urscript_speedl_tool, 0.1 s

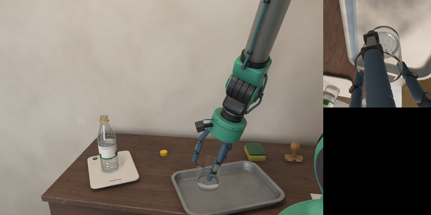R 124 524 823, -30 94 17, 82 35 -46, 81. Camera 614, -2 36 93, 100 5 0

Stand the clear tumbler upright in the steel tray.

speedl(in_tool([-0.005, 0.010, 0.051, -0.01, -0.02, 0.01]), a=5)
rq_move(32)
